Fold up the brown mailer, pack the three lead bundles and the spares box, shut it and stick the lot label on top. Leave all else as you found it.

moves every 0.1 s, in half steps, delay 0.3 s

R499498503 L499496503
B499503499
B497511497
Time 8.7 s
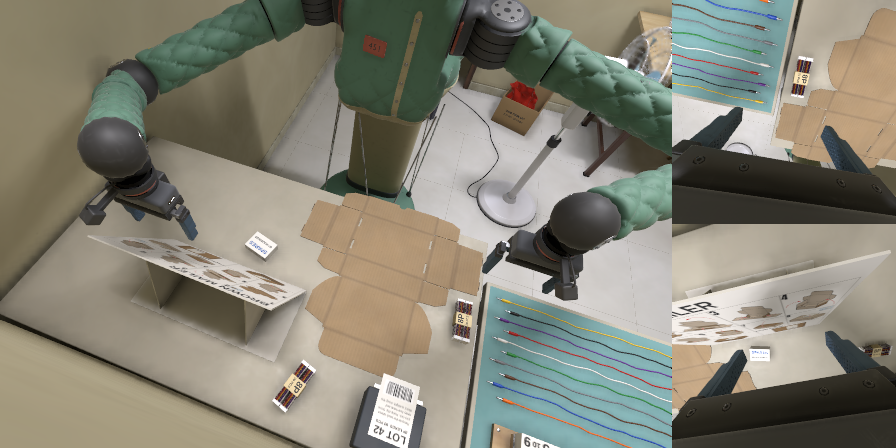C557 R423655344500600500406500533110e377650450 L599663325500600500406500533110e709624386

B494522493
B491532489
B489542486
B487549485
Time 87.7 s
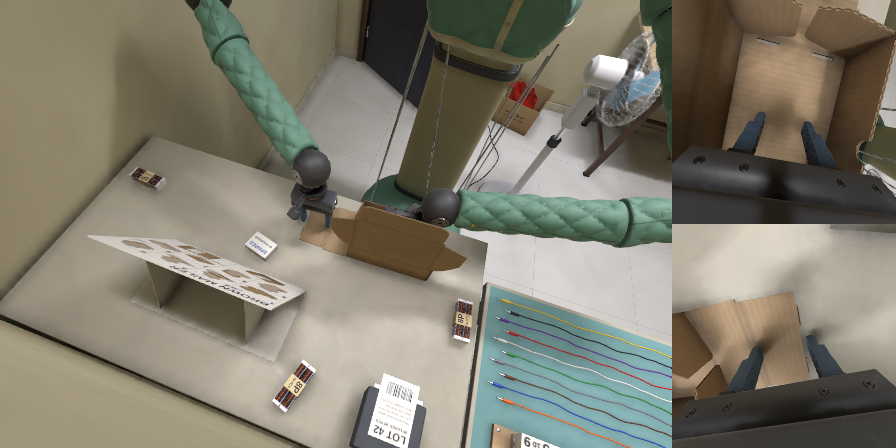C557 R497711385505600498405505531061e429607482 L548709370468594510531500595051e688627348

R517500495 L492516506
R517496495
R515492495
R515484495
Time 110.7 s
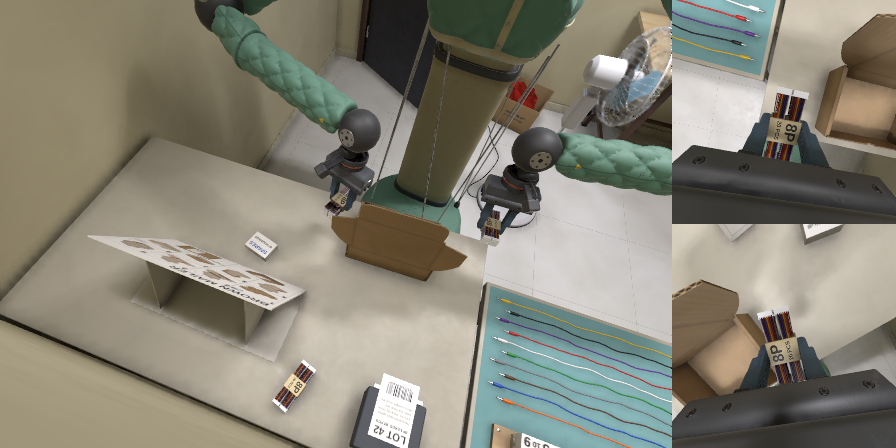C557 R521683379490598486417500556037e437619475 L601677363492597475405500531037e729613359

R531566482500470500500e527524473
R506588493499484498500e521530498
R500594500e521536504
R499578503e519532503
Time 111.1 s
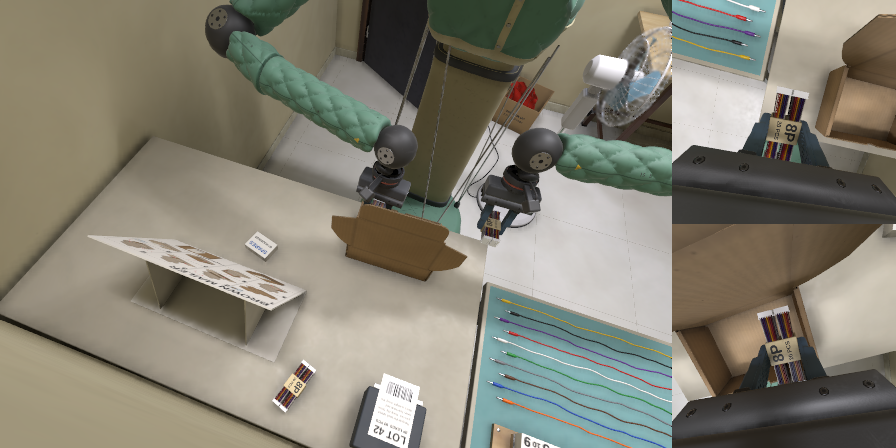C557 R535691372494599484405500533037e444623464 L601677363492597475405500531037e729613359

R499554503498500501510
R499522503498500501507
hold
R499498503
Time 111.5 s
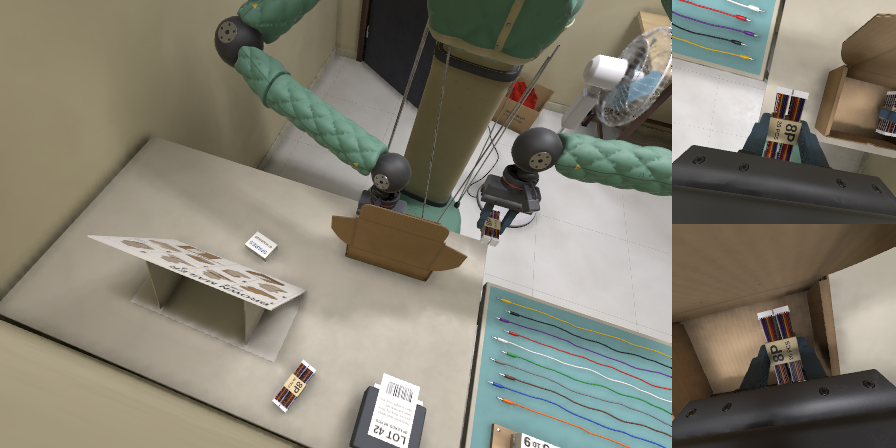C557 R535706371495599484405501530037e448629465 L601677363492597475405500531037e729613359

hold
hold
hold
hold
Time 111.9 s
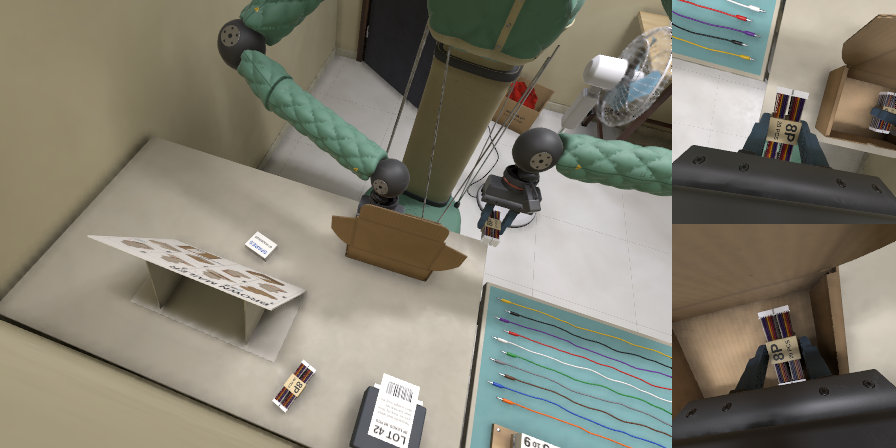C557 R535708371495598483405500530044e448630465 L601677363492597475405500531037e729613359

hold
hold
R499498503 L497498503
R496500502
L497498503
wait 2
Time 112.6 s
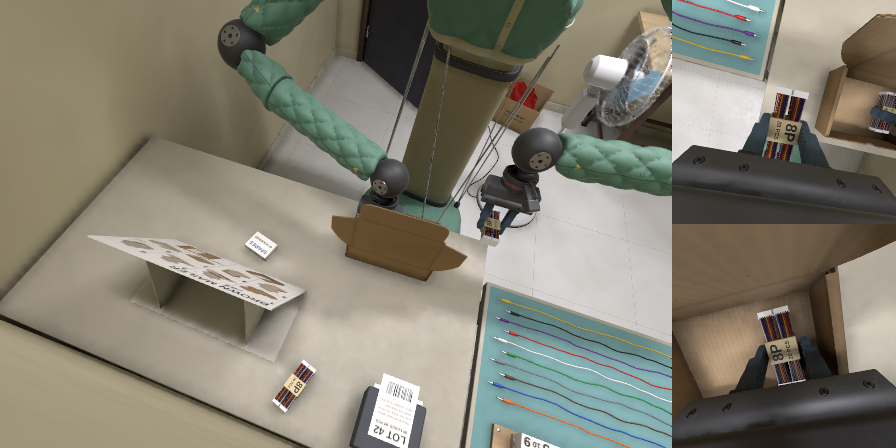C557 R535709371495598483405500530044e448630465 L601677363492597475405500531037e729613358

L499496503
R499476503
R499434503
R499396503e482460484
R501382502e481452480
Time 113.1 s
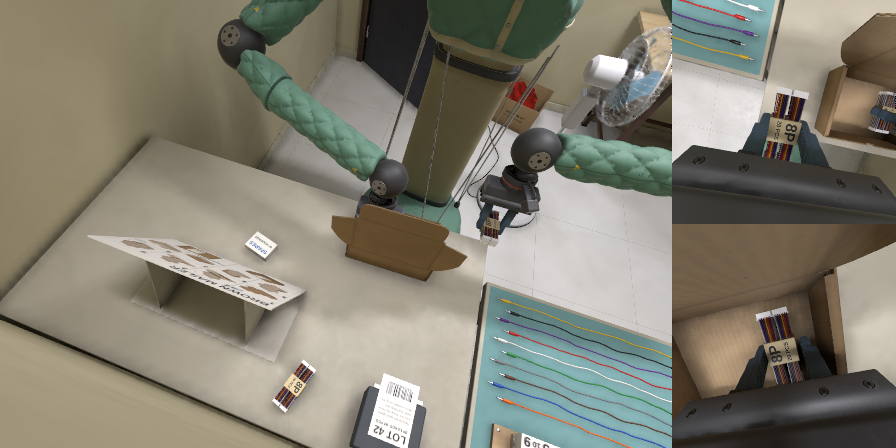C557 R535709371495598483405500530044e447629466 L601677363492597475405500531037e729613358

R499380503500502500503e481454482
R493378505499504503500e480454485
R488376503497504503504e480452485 L477502503
R487376499494506502500e482452484 L434510503504500498500
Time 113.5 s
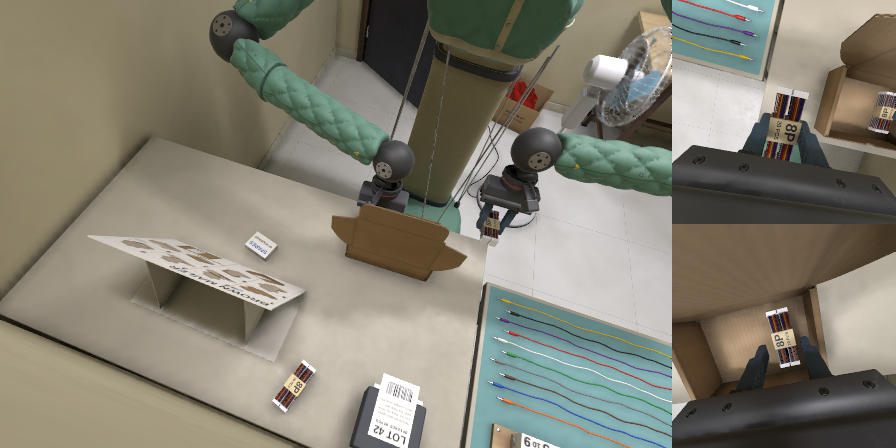C557 R535688371495598483405500530044e443621463 L601677363492597475405500531037e729613358

R490374491494506502500e486452478 L396518501506500498500
R493376483493506503500e495454467 L381522501507500497500
R498382470493508503505e502454455 L383522501506500498500
R504390455491510504500e512456442 L387522501506500499500
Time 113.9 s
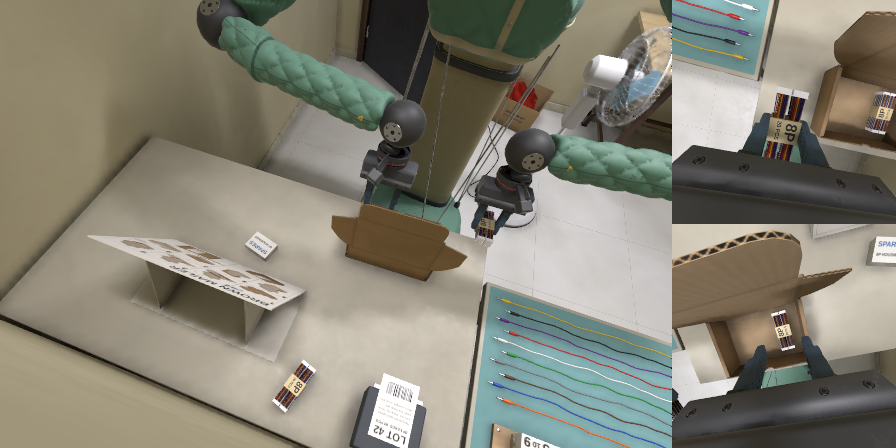C557 R533659371492598480406500534048e439610461 L589679363493597478405500531037e716620354

R507402430490510507504e524458429 L401534503506500499500
R504432409490510507500e532470427 L436558504
R498464390489512505500e538482431 L467582504
R490496382489510505500 L489594500500500500500
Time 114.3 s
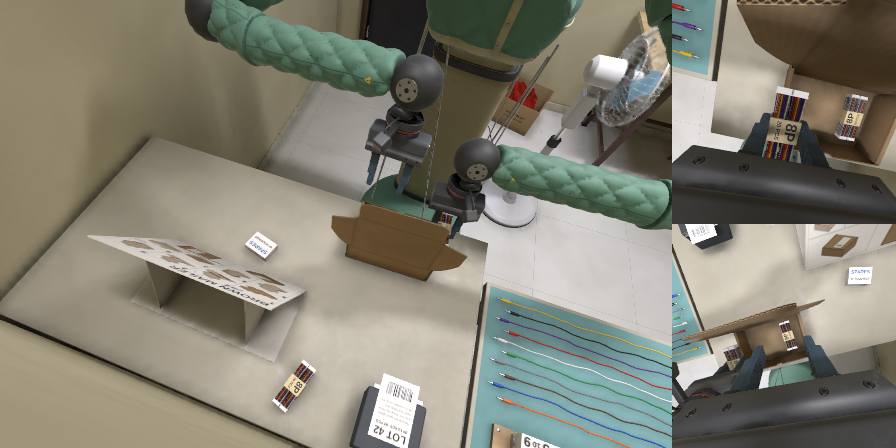C557 R533639363489596475408500540058e440601450 L568684363494598482405500531037e693629351

R480524384491508504505 L499584503
R469542389491508504500 L503562501e495520513
R464552396493508503500 L502538504498500501510e493510505
R458560403493506503500 L499516503498500501507
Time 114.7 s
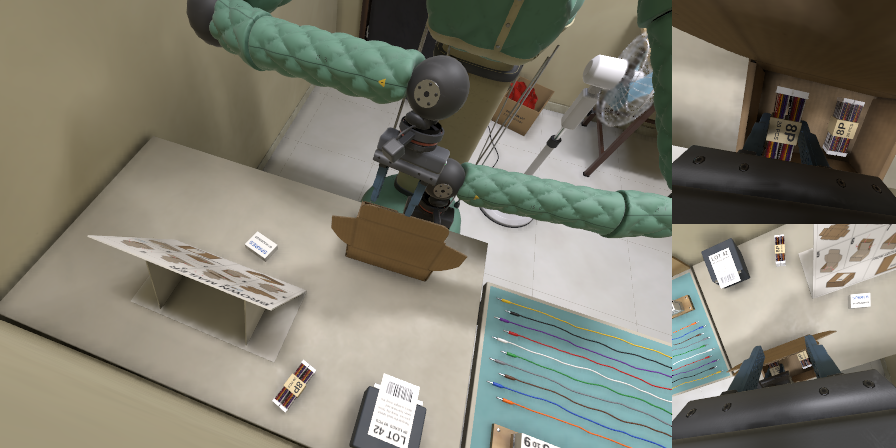C557 R531634340483594470411499546063e448599438 L561701363495598483405500531037e688637354

R453566407493506503503e533518470 L499502503500500500500
R449568413493504503500e532518473
R445570413493504503500e536520472 L501476502
R443574418494504502500e538526473 L501434502
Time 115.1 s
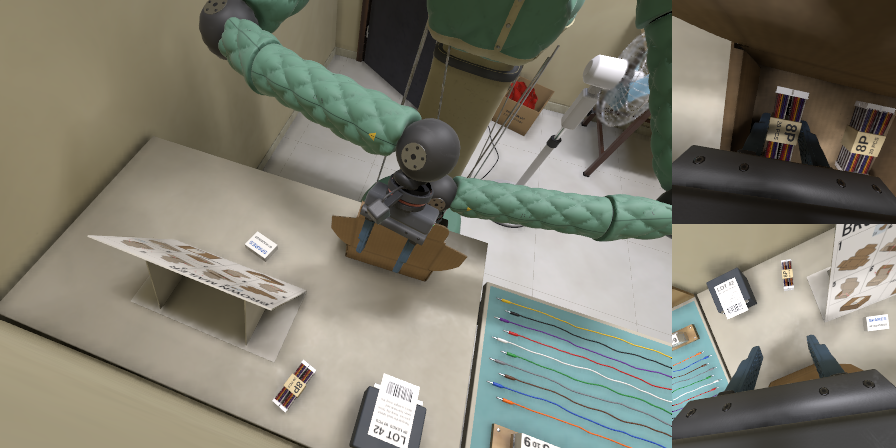C557 R524645318479592467414499551066e454602432 L561709363495598483405500531044e688638355

R441572419494504502500e541524469 L499396503
R438574422494504502500e545526468 L499382503
R434576424494504502500e549526468 L517398504500500500503
R432574429494504502500e554524464 L554438503498500501500
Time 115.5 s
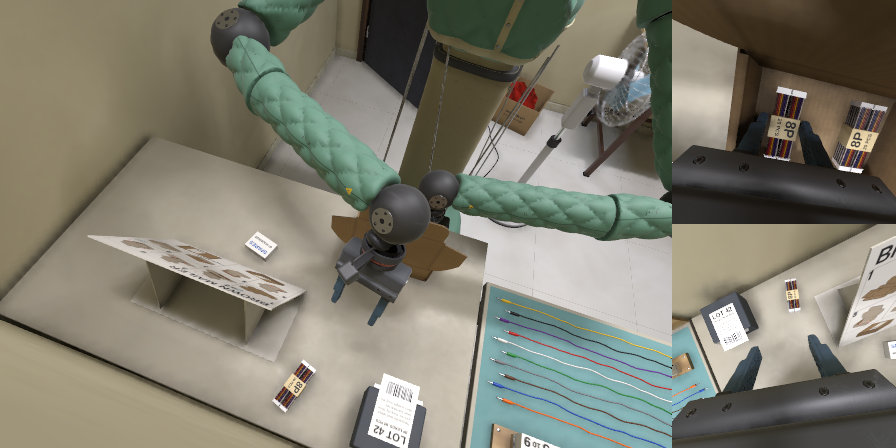C557 R513660300477591465416499554065e460605426 L561700362495598483405500531044e688634353

R435576435494502502500e558524462 L582468504494500501500
R437580445494502502500e560528463 L597478504494500501500
R446588465496502502500e556534474 L596478504494500502500
R455600496e545542489 L593478503494500502500
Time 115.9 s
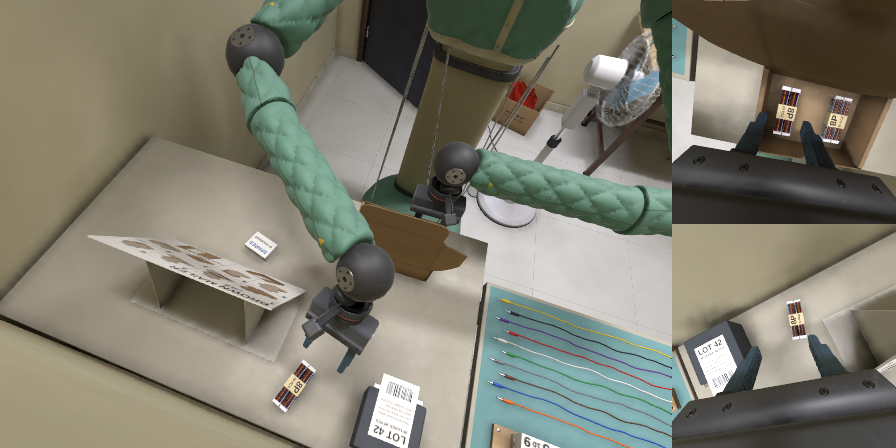C557 R500675283474589463417500556065e469609420 L568684363494598482405500531047e698627351

R465594515e534542498 L593478503494500501503
R479554518 L591478504494500501500
L573482503
L543488503498500501500
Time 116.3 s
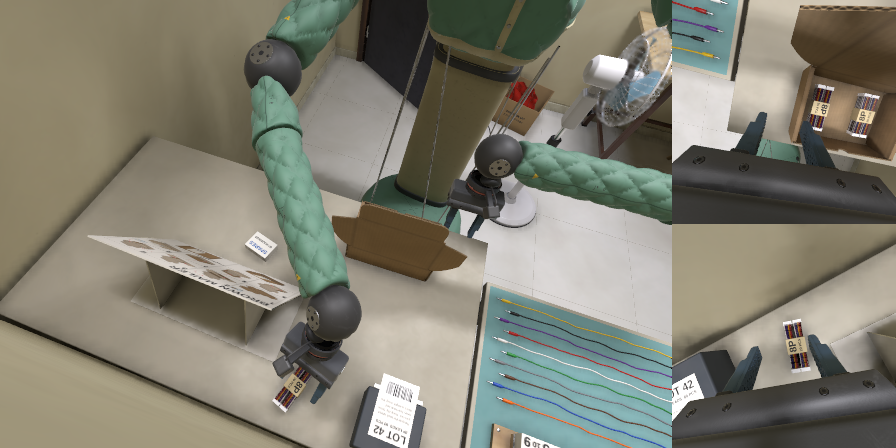C557 R489696278473589462418500557065e475616419 L591679363492597477405500531051e718619355

hold
hold
R499500503
hold
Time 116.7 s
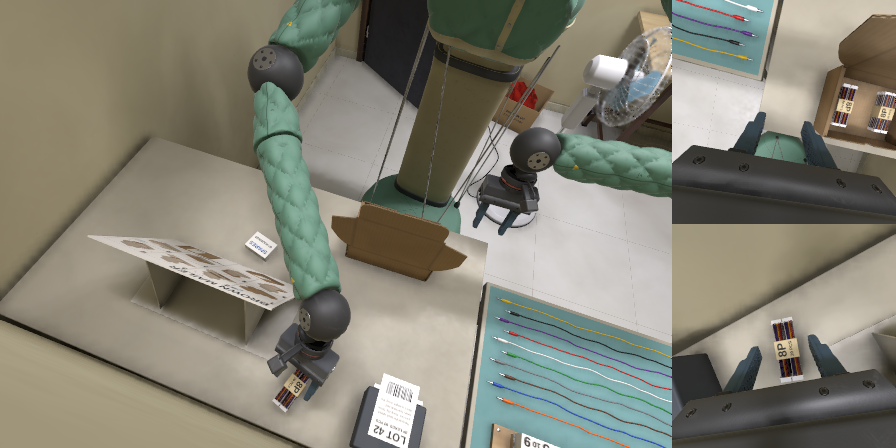C557 R488698279473588462418500557065e475617420 L601677363491597475405499531050e729613359

hold
hold
hold
R500494504
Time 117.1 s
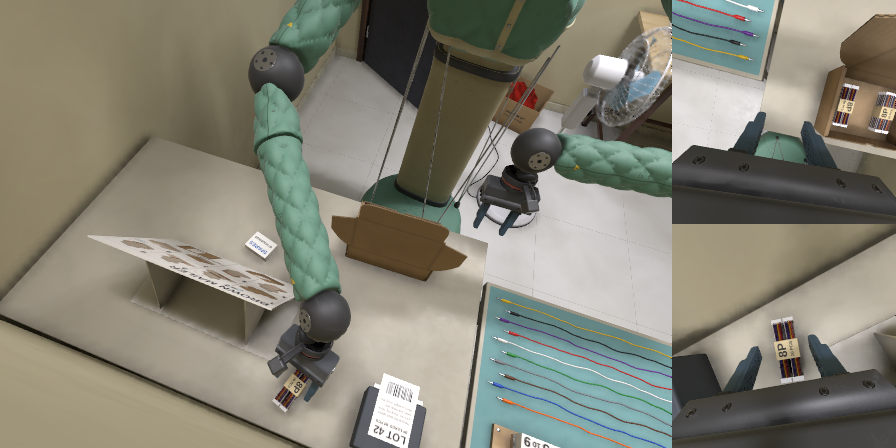C557 R489699278473588462418500557065e475617420 L601677363492597475405500531050e729614358

hold
hold
hold
R498522505500500500492
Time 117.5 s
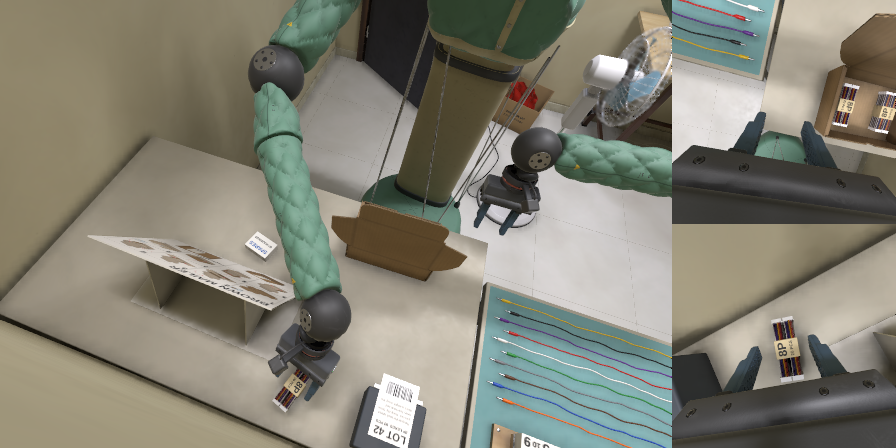C557 R489698279473588462418500557065e475617420 L601677363492597475405500531050e729614358

R498544505500500500489
R498552505
R499538503498500501478
R500520504
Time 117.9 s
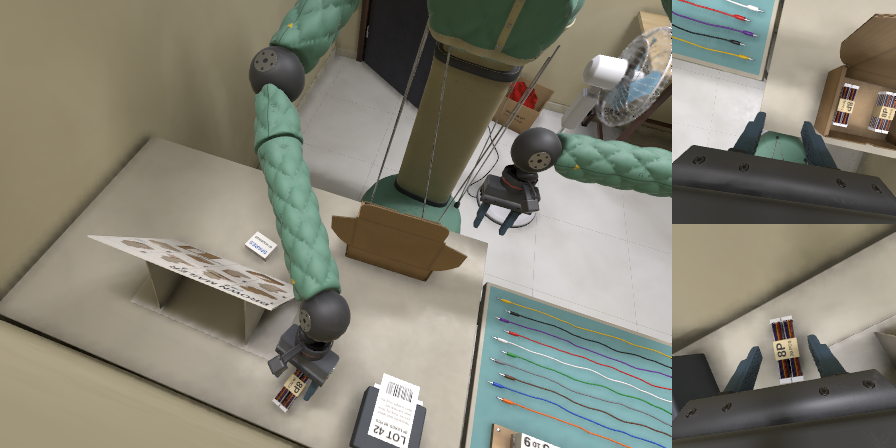C557 R488703279473588462418500557054e476619420 L601677363492597475405500531050e729614358

R500506504
L499498503
R500498504
R502458499e504482485
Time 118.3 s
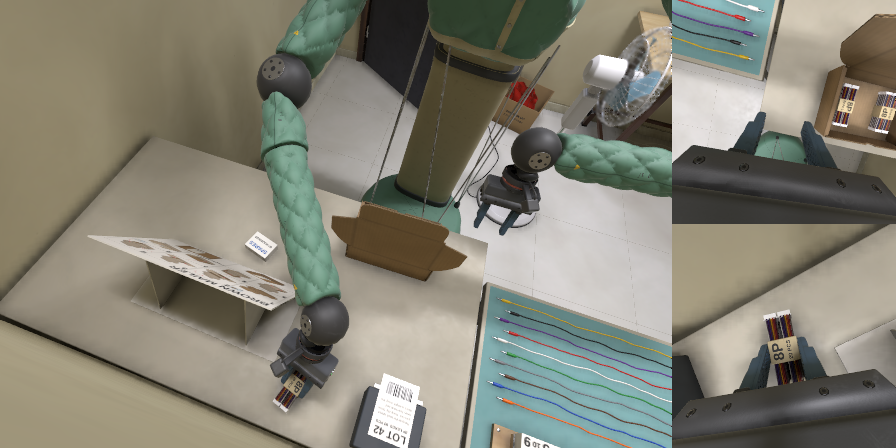C557 R488707279473588461418500557037e479621420 L601677363492597475405500531050e729614358

R508410492e490462482
R513374486e490448476
R518380486e500456474
R513424490e513472475
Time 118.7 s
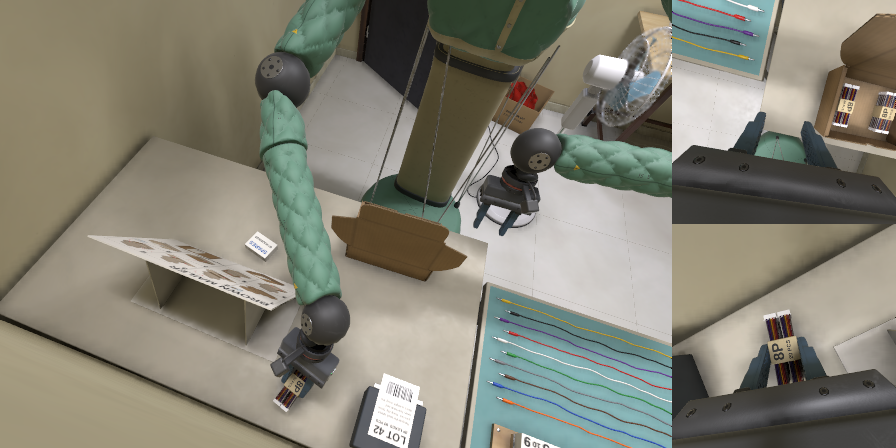C557 R489700278473588461418500557037e476617419 L600677363492597475405500531050e729614358

R505468496
hold
hold
hold
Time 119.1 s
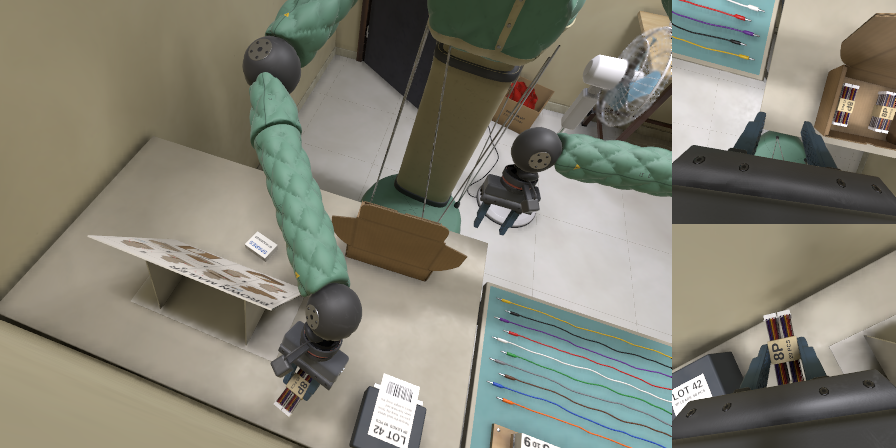C557 R492684275473588461418500557037e473611417 L601677363492597475405500531050e729613359

hold
R529460527500498500500
R558428549500496500500
R572410560500496500500
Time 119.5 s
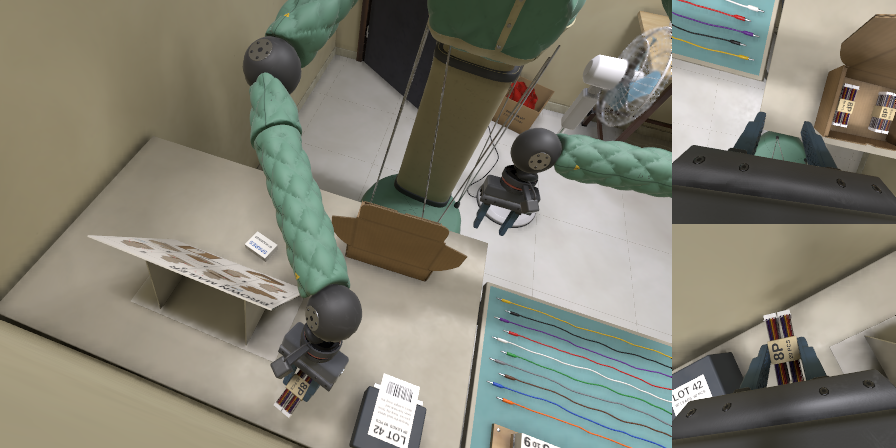C557 R491684275473588461418500557037e474611417 L601677363492597475405500531050e729613358

R571414563500496500500e476480510
R568414566500494500500e475476508
R565418570502494499500e476478510
R562422573502494499500e479484511
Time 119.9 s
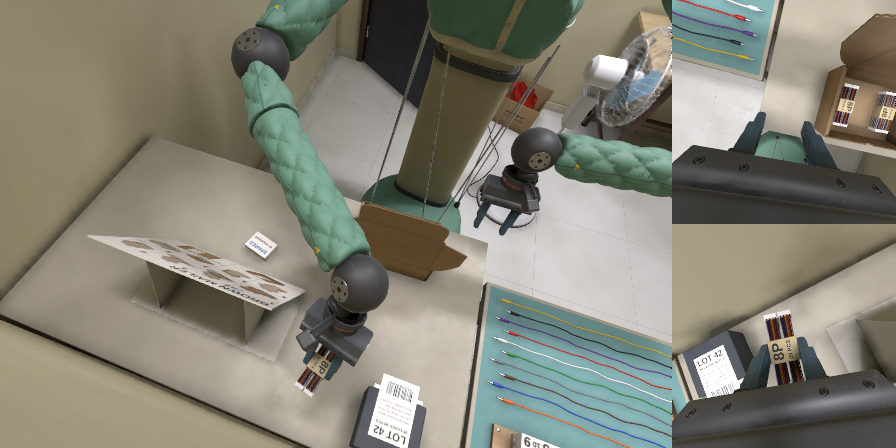C557 R506667287474588460416500554037e466607422 L601677363492597475405500531050e729613359

R559422577e481484511
R559424581500496500500e481484512
R556428585502494499500e481486512
R553432593502494499500e480486515
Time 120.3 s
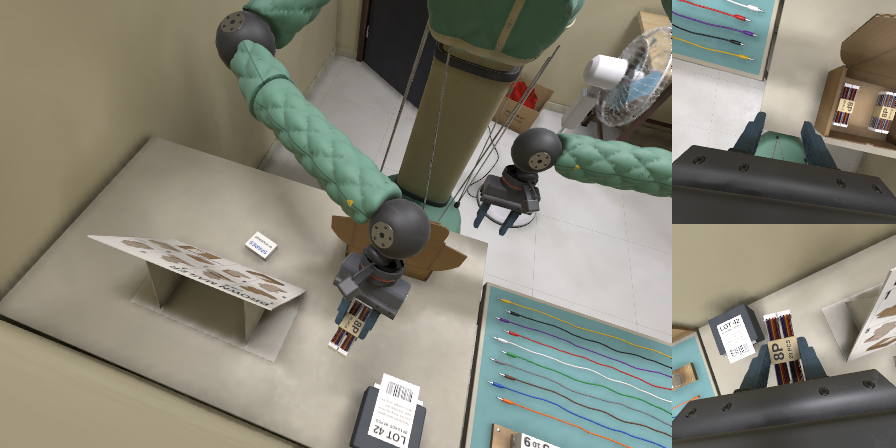C557 R518653300475588459414500552037e459603427 L601677363492597475405500531050e729614358

R553436597502494499500e480488515
R548442601500494500500e481490517
R547452604500494500500e482494519
R545462609502492499500e482500523
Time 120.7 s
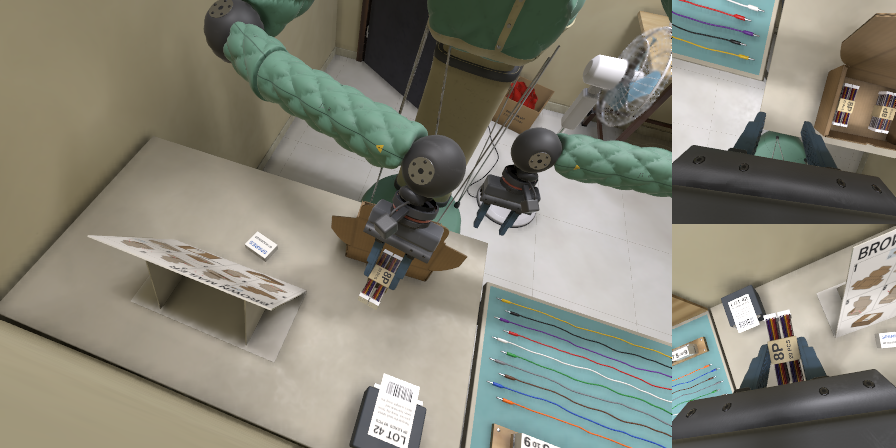C557 R530638321477588458412500547037e453599431 L601677363492597475405500531050e729613358

R545474614502492499500e484502522
R541496615502492499500
R536518613500492500500
R529550603500490500500
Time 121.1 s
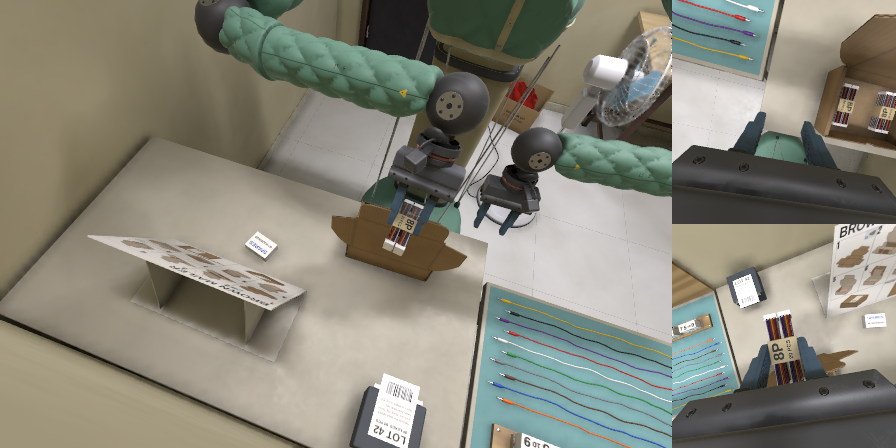C557 R539631340480588457410500543037e448598436 L601677363492597475405500531050e729613359

R524576590502490499500e490544543
R519596568502492499500e496548541
R514606546500494500500e501550537
R510616528500494500500e506554534
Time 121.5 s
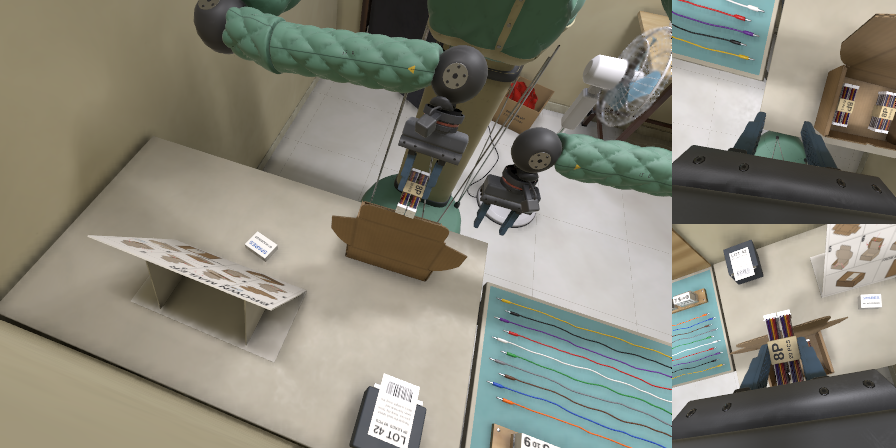C557 R545640360483588456407500537037e446605445 L601677363492597475405500531050e729614358

R507618517500494500500e509552531
R503618507500494500500e512550528
R501618502500494500500e515548524
R500620500e518548521
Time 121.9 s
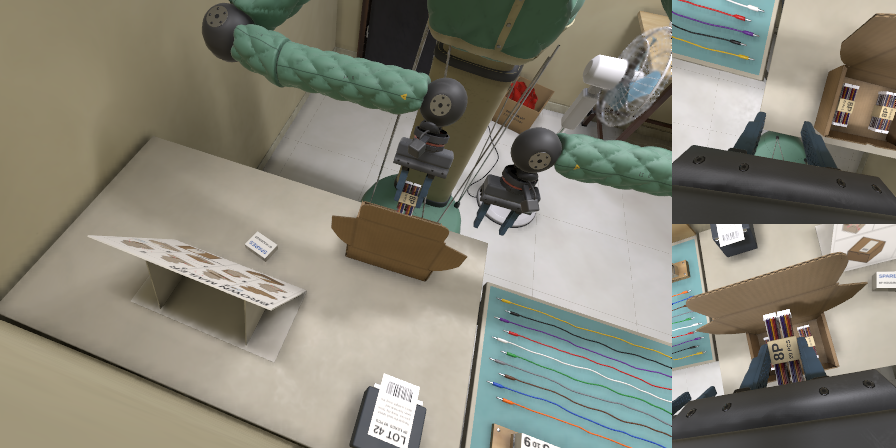C557 R548664367484588456406500533037e446616452 L601677363492597475405500531050e729613359

R501618502e521546517
R501614502e522546515
R501598502e521540513
R500576504e517530510
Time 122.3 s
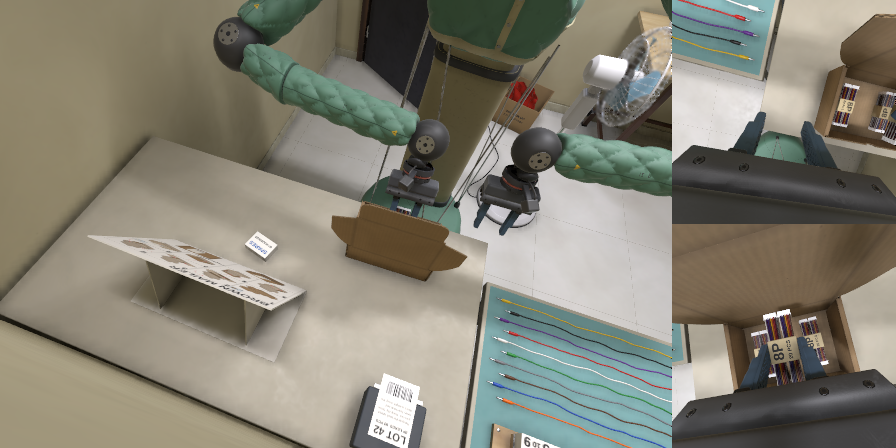C557 R548693367485588456405500531037e450626457 L601677363492597475405500531050e729613358

R499550503499500498510e511518506
R499524503499500498507
hold
hold
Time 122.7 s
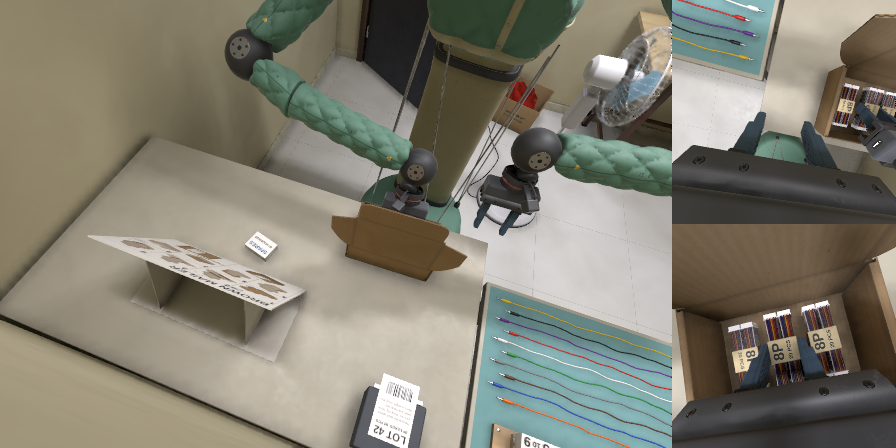C557 R548707367486588455405500531047e453633459 L601677363492597475405500531050e729613358

hold
hold
R499488503
R499450503
R499410503e484466483
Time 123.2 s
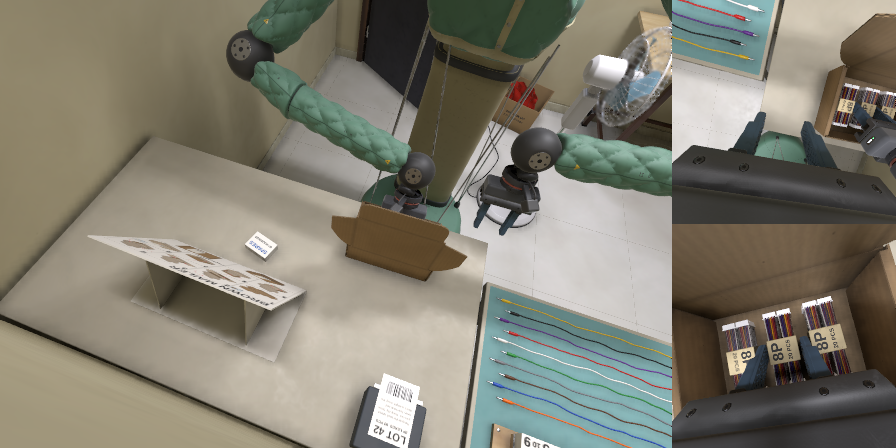C557 R548708367486588455405500531044e453633460 L601677363492597475405500531050e729613359

R498384501e479454476
R492388506500502500505e479456483
R453422516501520497500e470470517
R406456530503542492505e460480554
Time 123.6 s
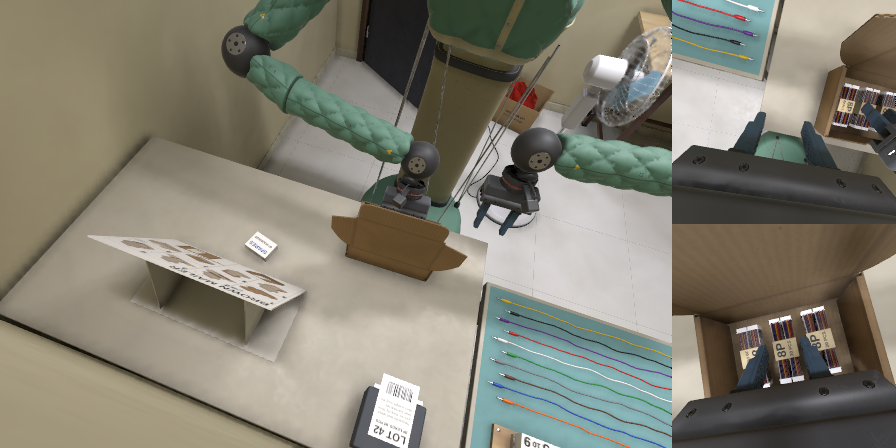C557 R548690367486588455405500531044e450627458 L601677363492597475405500531050e729614358

R379478537504556489500e456488576
R372482538504562489505e461488576
R378486531504566489500e468490566
R384488524503566488505e476492556
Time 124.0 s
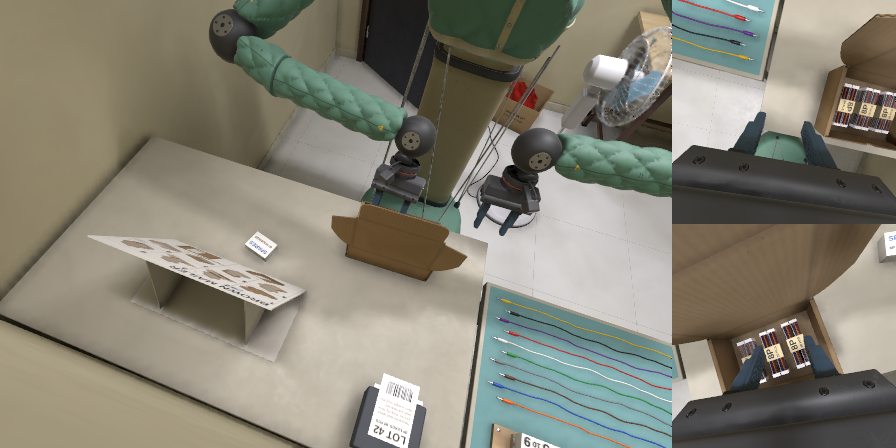C557 R532681371480590461415504553054e442622467 L601677363492597475405500531050e729614358

R389490515503568488500e480496550
R396494510505568487505e488500538
R400498502506568489500e493502525
R403502496504568489505e498504516
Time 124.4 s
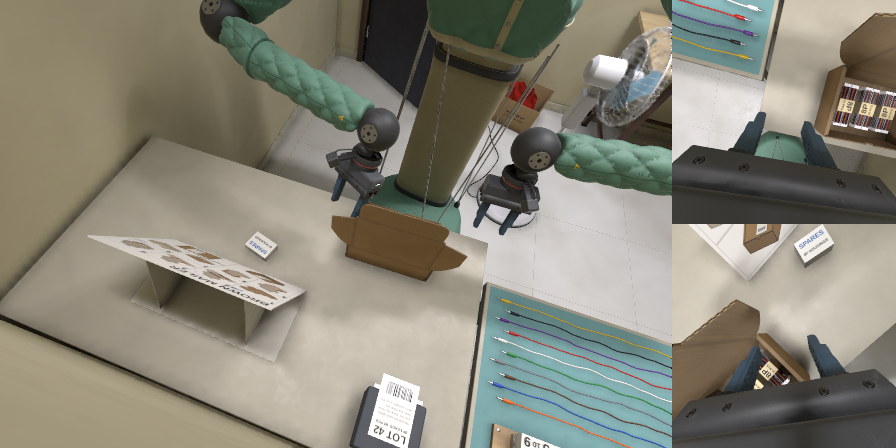C557 R508679376473593475449508586064e436620481 L601677363492597475405500531050e729613359

R408508488503566488500e503508507
R408510479503566488505e506510498
R409512470504566489500e511512484
R409516465504566489500e516516476
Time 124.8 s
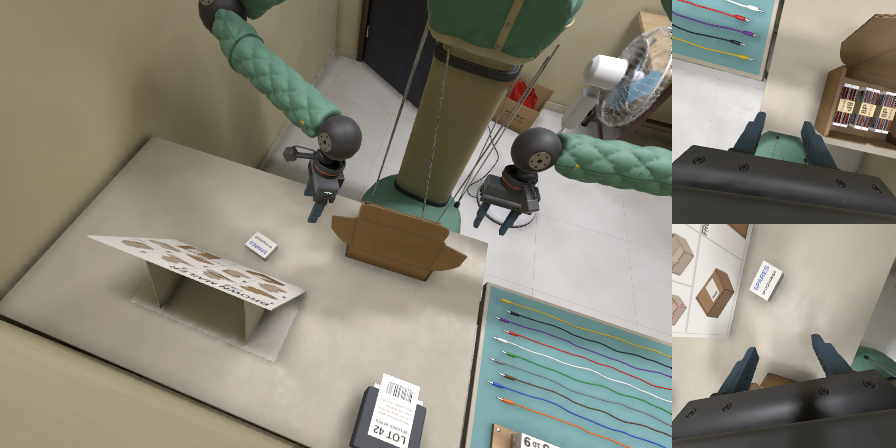C557 R485680374474596494503507600079e435621486 L601677363492597475405500531050e729613359

R411524460503564488500e520518470
R422538460502558490500
R447566473502536495500
R480584489499512498500
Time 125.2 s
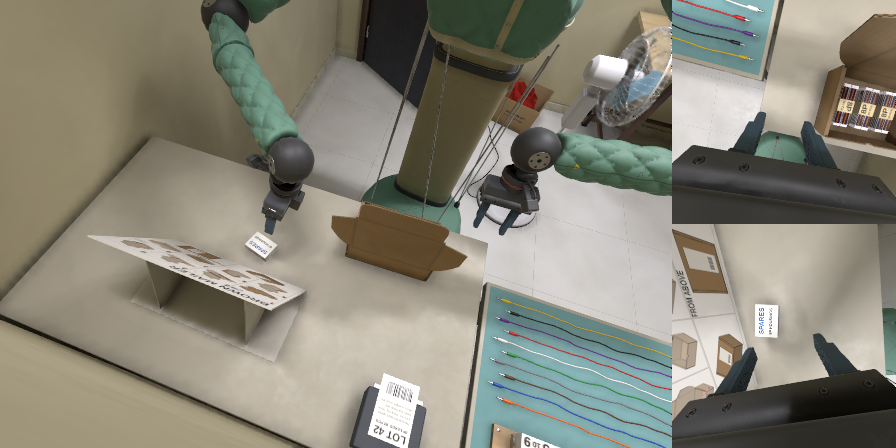C557 R469684368482598507543502590079e437623484 L600677363492597475405500531050e729613359

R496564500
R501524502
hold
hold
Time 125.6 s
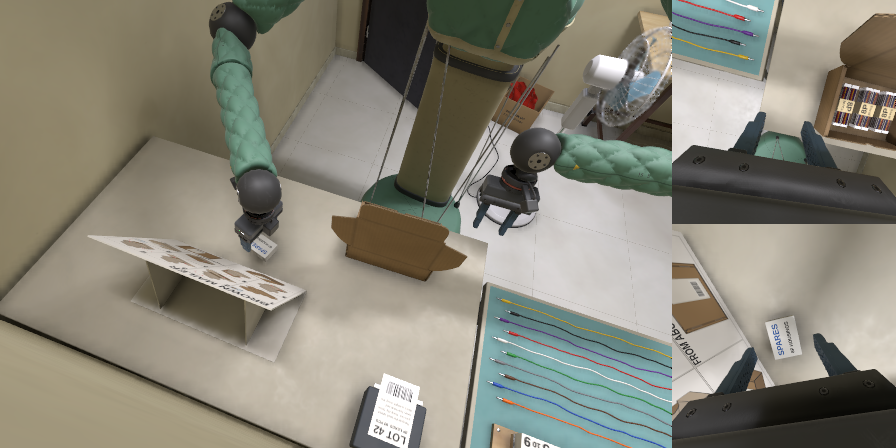C557 R461699364486599510558500582079e441629481 L600677363492597475405500531050e729613359

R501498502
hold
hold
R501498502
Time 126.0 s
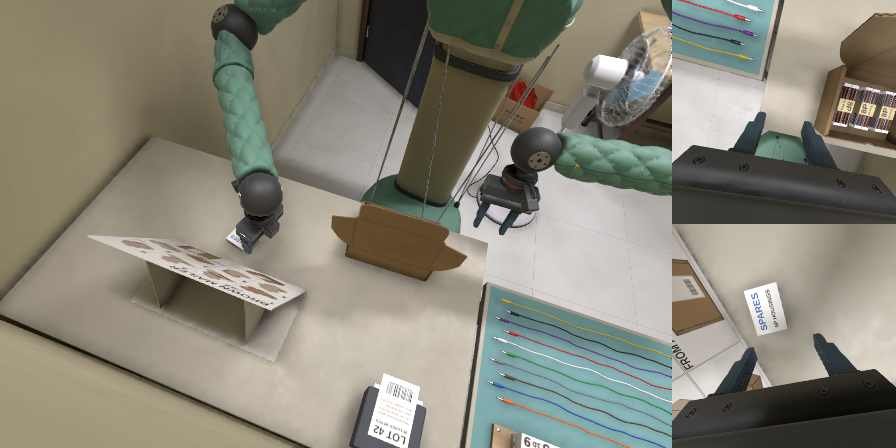C557 R462699364486599510557500582079e441629481 L601677363492597475405500531050e729613359

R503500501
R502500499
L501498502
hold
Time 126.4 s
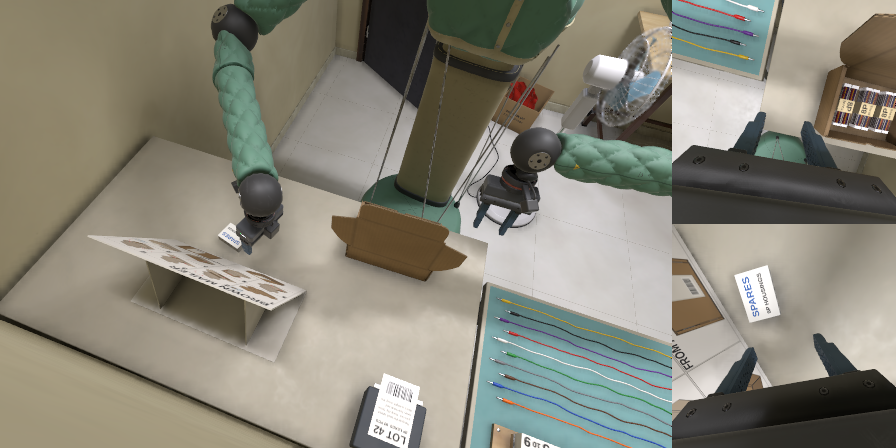C557 R462699364486599510557500582079e441629481 L600677363492597475405500531050e729613359

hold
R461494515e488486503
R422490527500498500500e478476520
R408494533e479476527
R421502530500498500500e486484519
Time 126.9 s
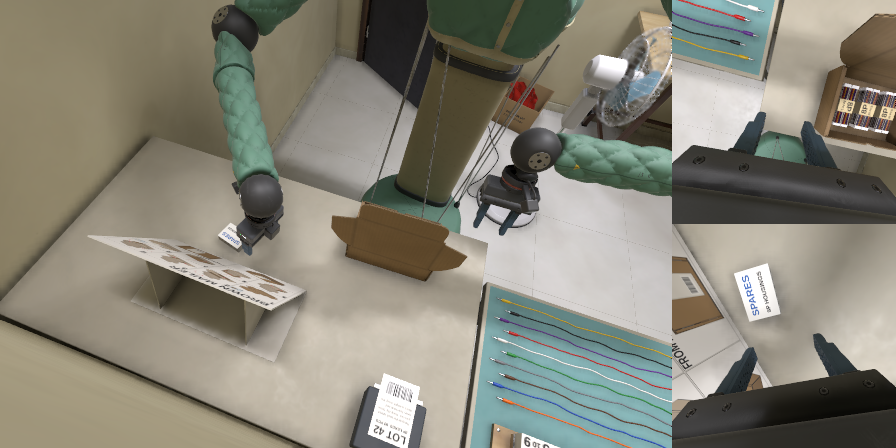C557 R461699364486599510557500582079e440628482 L601677363492597475405500531050e729613359

R450502520
R481498506
hold
hold
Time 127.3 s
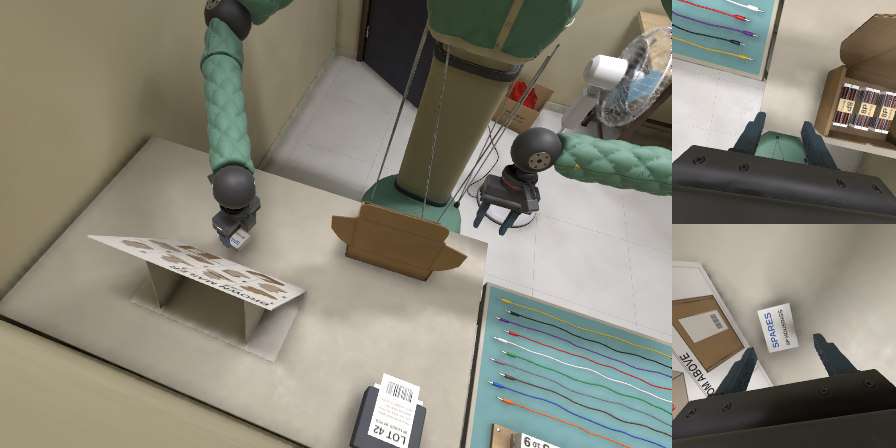C557 R444699369486598510556500583079e436624488 L600677363492597475405500531050e729613359

hold
hold
hold
R501498502
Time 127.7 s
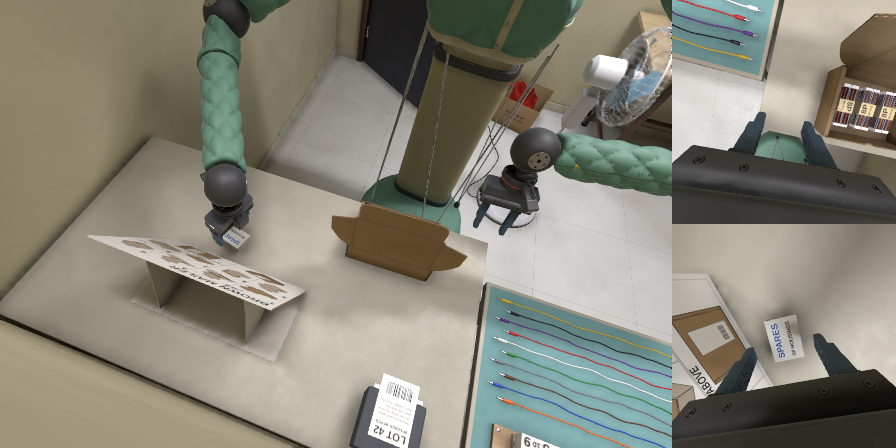C557 R443699369485598510556500583079e436624488 L600677363492597475405500531050e729613359

R500512504500500500491
R498534505
R498548505500500500488
R500546504
R502530504
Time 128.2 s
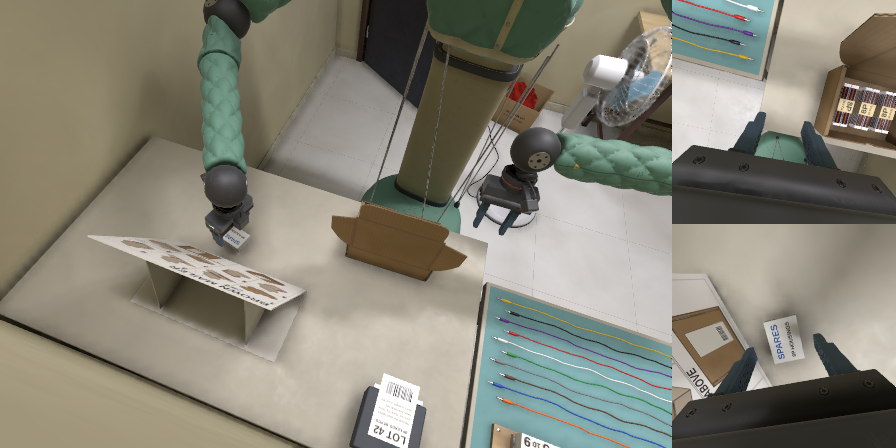C557 R443704370485598510556500583067e437625489 L600677363492597475405500531050e729613359

R501512502
R501500502
hold
R501496502500500500479
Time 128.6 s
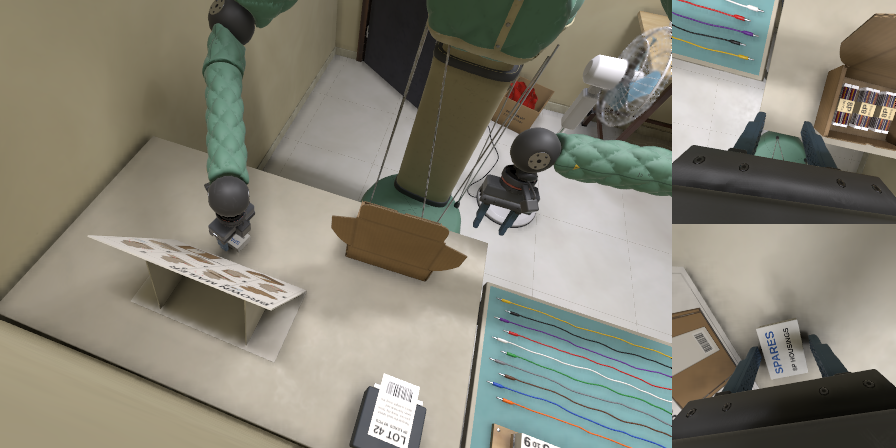C557 R443710370486598510556500583067e439628488 L600677363492597475405500531050e729613359

hold
hold
hold
hold
hold
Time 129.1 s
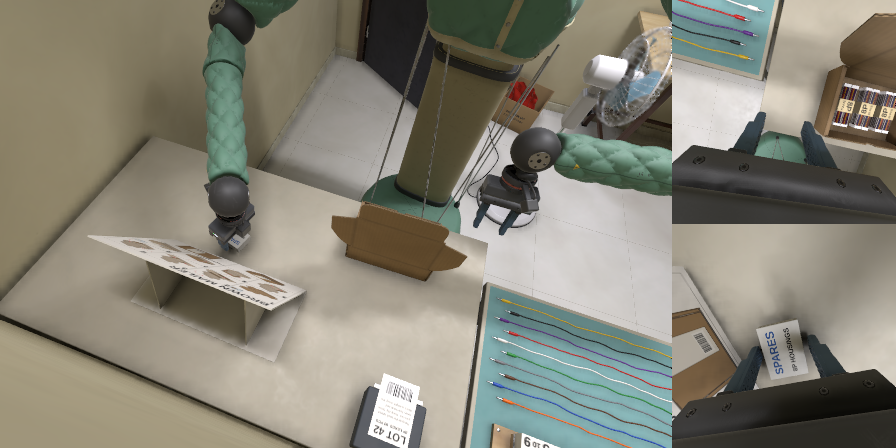C557 R443710370486598510556500583049e439628488 L600677363492597475405500531050e729613359

R501472502
R501426502e485474496
R501388502e477460497
R503374501e478458494
R502406504
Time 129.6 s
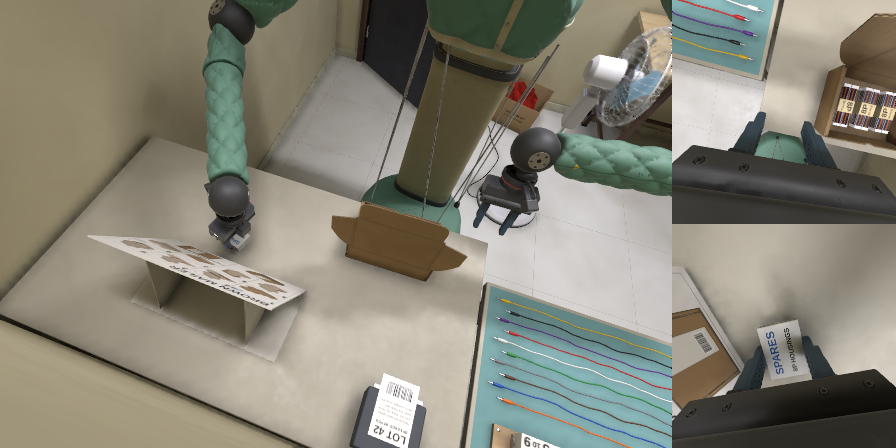C557 R443704370485598510556500583049e437626489 L600677363492597475405500531050e729613359

R501450502
hold
hold
R500498500
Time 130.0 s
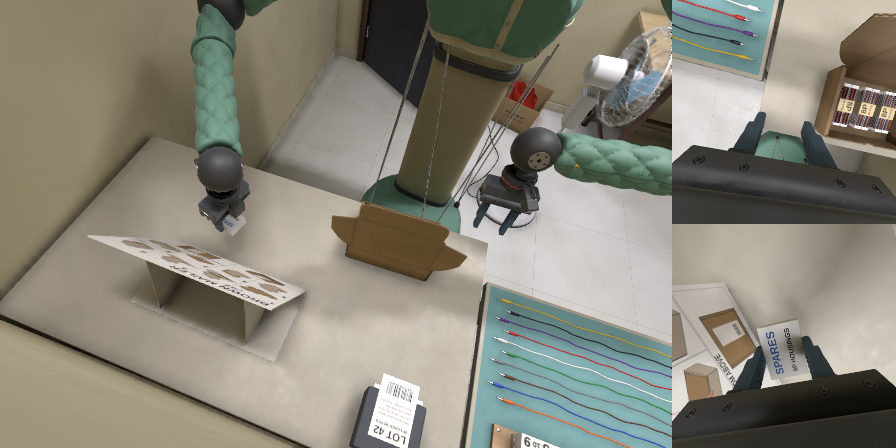C557 R443685370485598510556500583049e433619490 L601677363492597475405500531050e729613359

hold
R510496502500494500500
R546492511500472500500
R589490518498450501500
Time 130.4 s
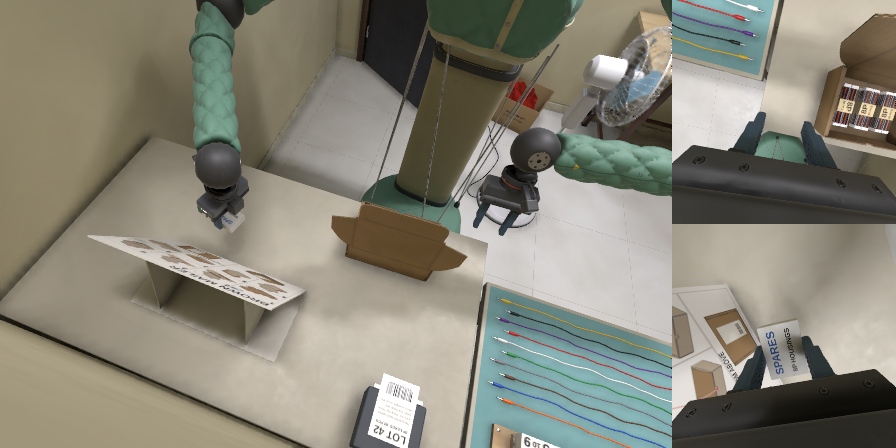C557 R443685370486598510556500583049e433619490 L600677363492597475405500531050e729613359

R611488524498438501500
R615488524500436500500e499500494
R620490526502436499500e502500488
R617492524500438500500e506504484
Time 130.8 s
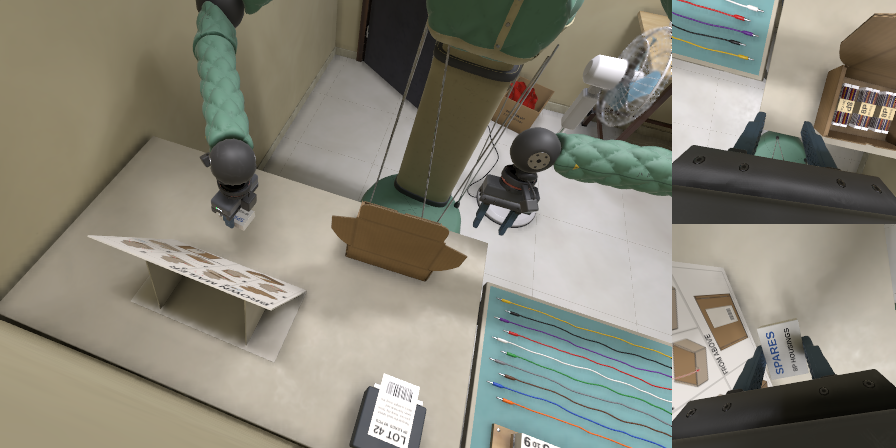C557 R454684372483598506535501594049e433619492 L600677363492597475405500531050e729613359

R618494521500440500500e510508478
R622496519500440500500e511512471
R619496514502442499500
R620496509502440499500
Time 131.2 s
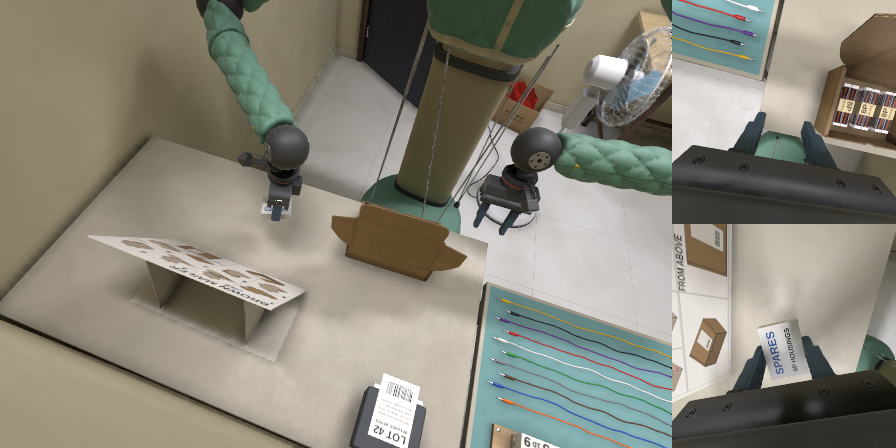C557 R482683378482598497484500599049e433619491 L600677363492597475405500531050e729613359

R621498502500442500500
R622500495499442498500e528518438
R621502487499444498500e534516427
R619502479500444500500e539516418
